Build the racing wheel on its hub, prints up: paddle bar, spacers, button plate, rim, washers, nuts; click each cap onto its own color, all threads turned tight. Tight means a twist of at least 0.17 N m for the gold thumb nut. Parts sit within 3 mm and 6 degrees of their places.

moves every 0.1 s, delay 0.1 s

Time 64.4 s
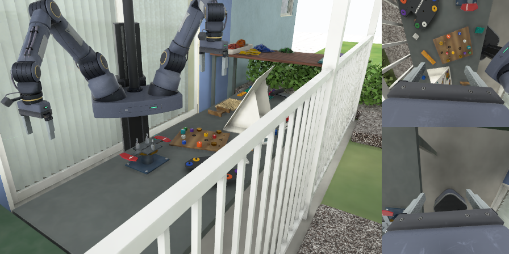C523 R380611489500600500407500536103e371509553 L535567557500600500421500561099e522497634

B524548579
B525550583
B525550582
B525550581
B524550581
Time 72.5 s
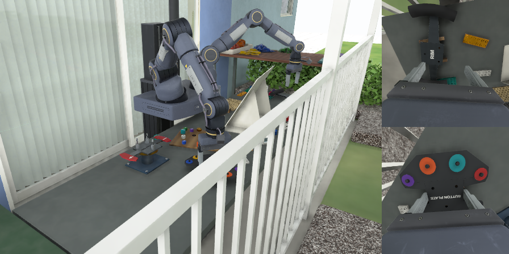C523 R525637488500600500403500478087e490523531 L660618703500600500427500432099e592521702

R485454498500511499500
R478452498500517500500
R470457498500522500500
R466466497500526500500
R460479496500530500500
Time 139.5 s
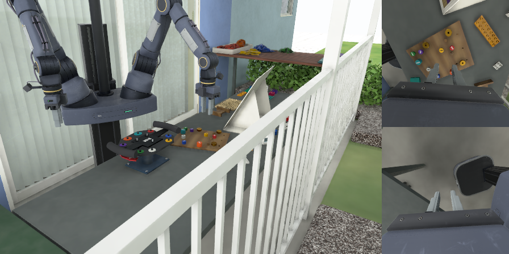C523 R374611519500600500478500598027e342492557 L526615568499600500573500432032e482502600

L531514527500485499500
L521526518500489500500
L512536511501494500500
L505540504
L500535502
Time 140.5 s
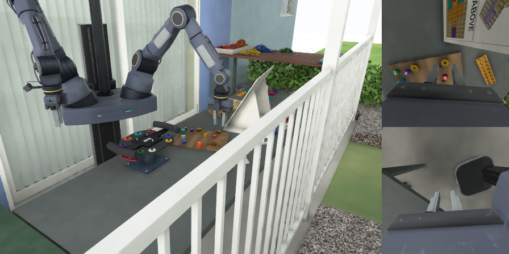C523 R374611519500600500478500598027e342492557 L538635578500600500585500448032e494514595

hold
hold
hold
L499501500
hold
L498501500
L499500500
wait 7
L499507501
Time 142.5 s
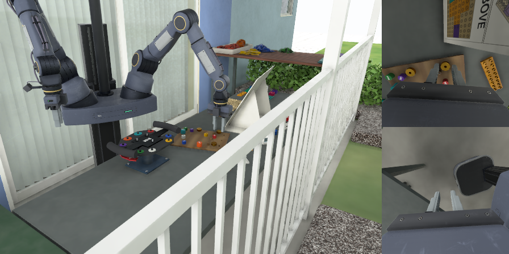C523 R374611519500600500478500598027e342492557 L538644578499600500585501448032e498520592

L500504501500500499500
hold
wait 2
L499501501500500500468
hold
hold
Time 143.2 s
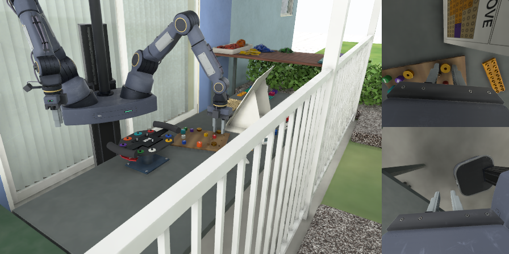C523 R374611519500600500478500598027e342492557 L538645578500600500585500448032e498520592

hold
hold
hold
L500499501
L500495501
L500487500
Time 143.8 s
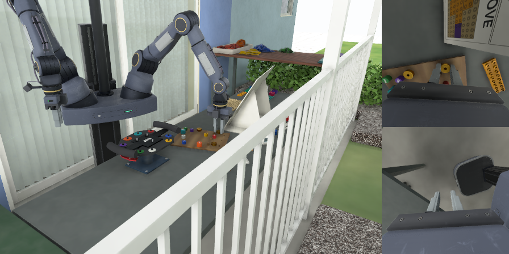C523 R374611519500600500478500598027e342492557 L538644578500600500585500448022e498520592

L499475500
L499463500
L499453500
L497451499
L490457493
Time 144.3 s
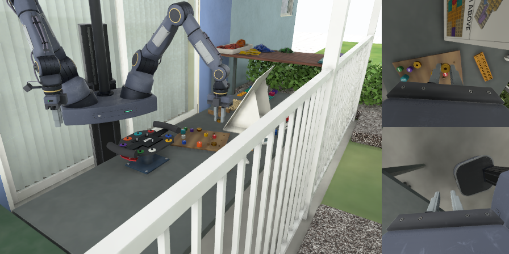C523 R374611519500600500478500598027e342492557 L537624577500600500585500448022e489508598

L480468487e478480511
L468479477500499500500e476484504
L459490471e475489497
L455496468500499500500
L454497467
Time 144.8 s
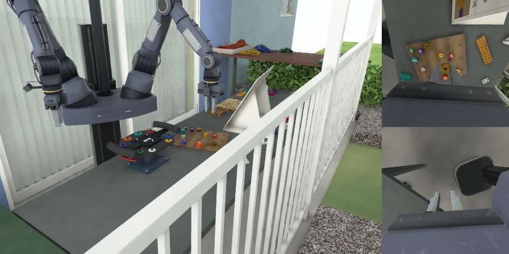C523 R374611519500600500478500598027e342492557 L521614565500600500586500449022e477501598

L454498467500499501500
L455498467
L455498467500499500500
L453497467500499500500
L453497467
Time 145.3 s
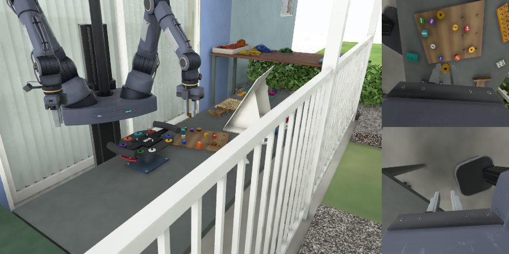C523 R373611519500600500478500598027e342492557 L498613548500600501587500450022e463500591

L454497467499499500500
L455498467499498500500
L454498467
L454498467
L455498467500499500500
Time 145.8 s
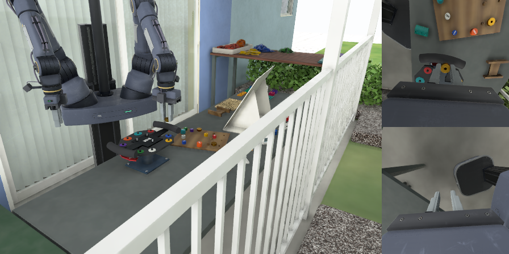C523 R373611519500600500478500598027e342492557 L475611530500600500588500452022e449502584

L460501472
L469505478
L481507487
L491507494
hold
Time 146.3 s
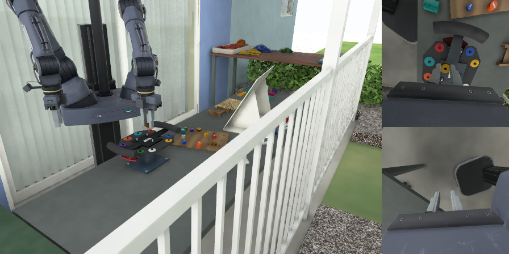C523 R373611519500600500478500598027e342492557 L461613520500600501588500453022e441506578

L500502501
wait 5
L501501501
hold
L501501502
hold
hold
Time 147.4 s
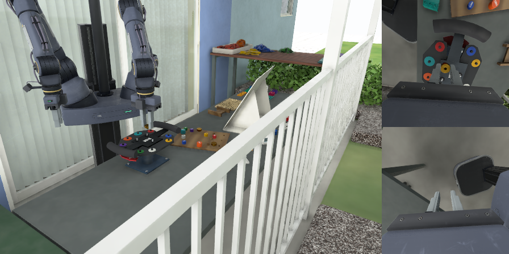C523 R373611519500600500478500598027e342492557 L461613520500600500588500453022e441507578

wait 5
L499502499
L498505497
L497508495
L498510496
L499509498499500501500
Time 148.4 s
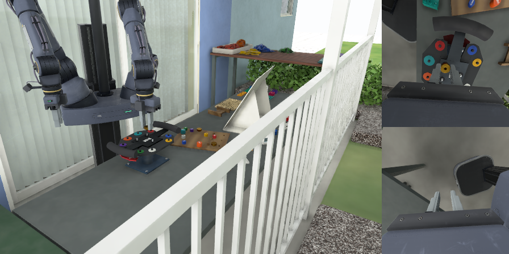C523 R373611519500600500478500598027e342492557 L460615518500600501588500453022e441509575

L500508500
L500506501
L499505501
hold
L500502501
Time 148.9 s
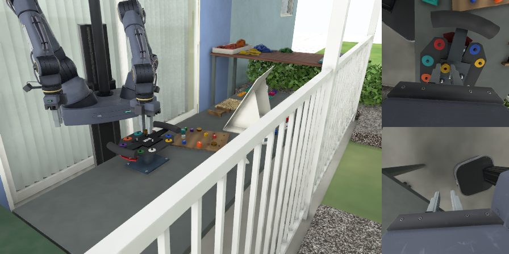C523 R373611519500600500478500598027e342492557 L460619518499600500588500453022e441510574

hold
hold
L500502501
L500503501
L500503501
hold
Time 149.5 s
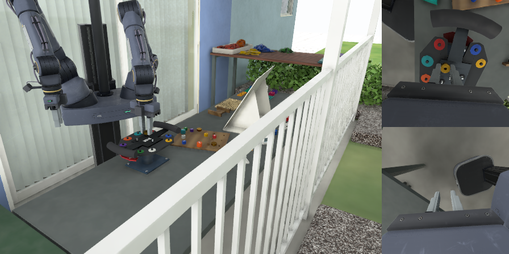C523 R373611519500600500478500598027e342492557 L460619518500600500588500453022e441510574

hold
L500501501500523500500
L500501501500546500500
L500501501500559500500
L500501501500559500500
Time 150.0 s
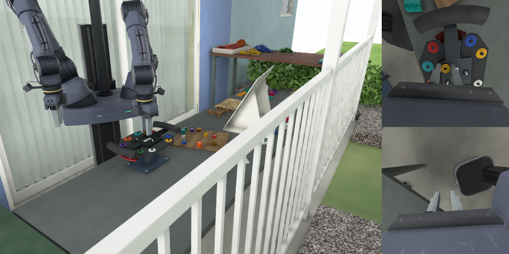C523 R373611519500600500478500598027e342492557 L460620518500600500554500416022e447509575

L501501501500559500500
L501501501500560500500
L501500500500559500500
L500500500500559500500
L500500500500558500500
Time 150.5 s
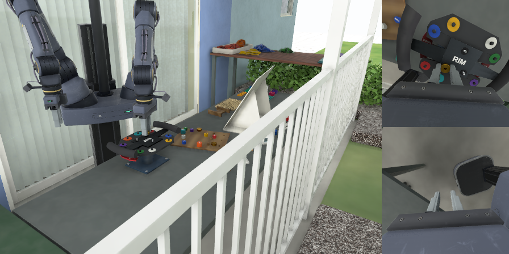C523 R373611519500600500478500598027e342492557 L460620518500600500445500416022e458510576

L500500500500559500500
L500500500500559500500
L500500500500559500500
L500500500500559500500
L500500500500560500500
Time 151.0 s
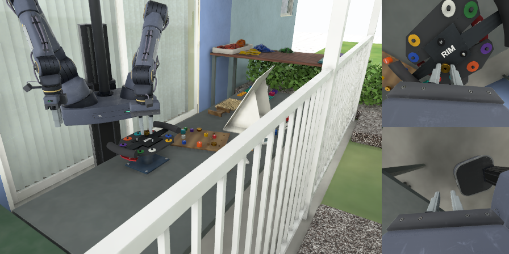C523 R373611519500600500478500598027e342492557 L460620518500600500400500495022e469512577

L500500500500559500500
L500500500500559500500
L500500500500559500500
L500500500500559500500
L500500500500559500500e521511502
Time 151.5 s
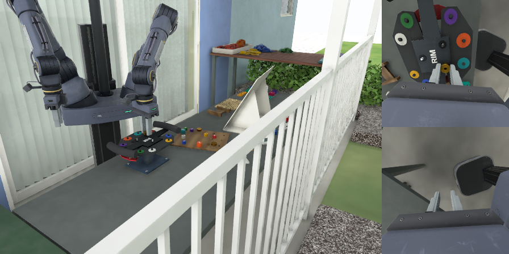C523 R373611519500600500478500598027e342492557 L460620518500600500445500584022e478516579

L499500500500560500500
L499500500500559500500
L499500500500560500500
L499500500500559500500
L499500500500559500500
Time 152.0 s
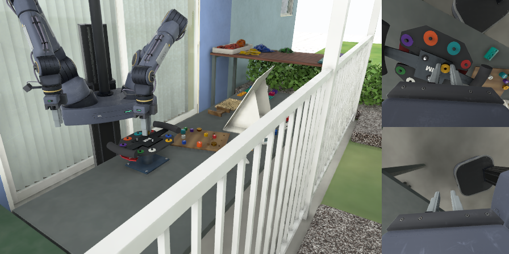C523 R373611519500600500478500598027e342492557 L460620518500600500554500584022e487521579

L499500500500559500500
L499500500500560500500
L500500501500559500500
L500500501500557500500
L500499501500543500500
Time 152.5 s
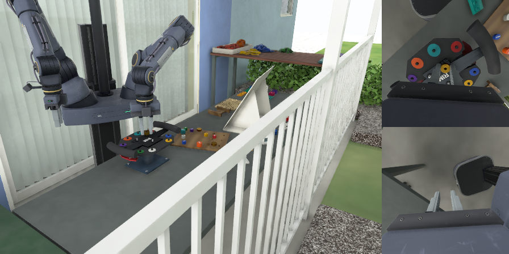C523 R373611519500600500478500598027e342492557 L460620518500600500600500506022e494527580

L500499501500527500500
L500499501500518500500
L500499500500517500500
L500499500500517500500e505506500
L499500501500517500500e513517500
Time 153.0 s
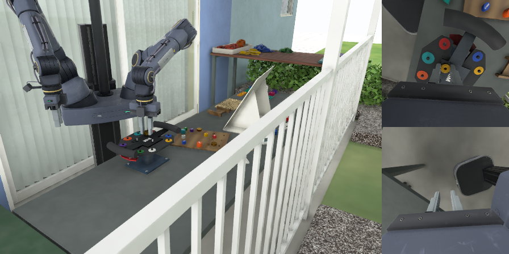C523 R373611519500600500478500598027e342492557 L460620518500600500595500468022e496530580

L499500501500515500500e525537500
L500499501500509500500e521534500
hold
hold
L500499500500500500500
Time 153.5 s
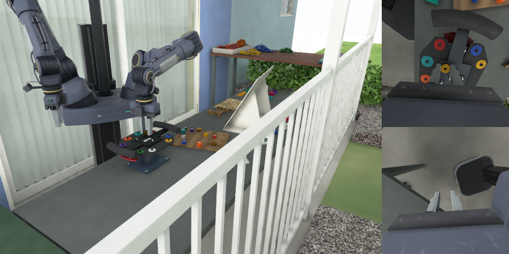C523 R373611519500600500478500598027e342492557 L460620518500600500589500454022e503541580

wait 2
L500500501500500500510
L500500501500496500509
L500500501500477500500
L500500501500455500500
L500501502500443500500e494489500
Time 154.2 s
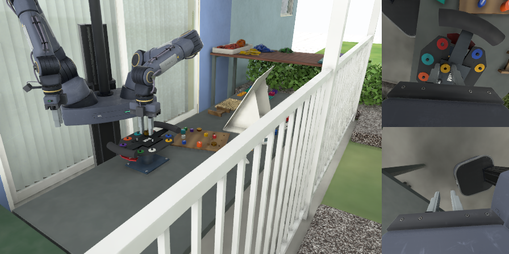C523 R373611519500600500478500598027e342492557 L460620518500600500600500494031e502539580

L500501502500441500500
L500501501500441500500
L499500501500441500500
L500501501500441500500e492488500
L500500501500442500500
